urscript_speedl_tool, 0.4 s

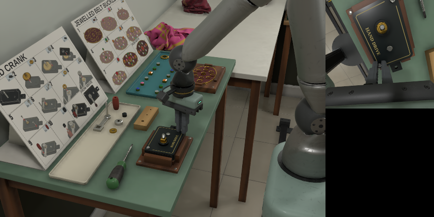R 48 671 997, 0 100 0, -81 0 58, 8. Camera 729, -1 52 86, 100 1 0

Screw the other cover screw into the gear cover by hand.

speedl(in_tool([0.000, 0.000, 0.000, 0.00, 0.01, 2.26]), a=5)
rq_move(254)
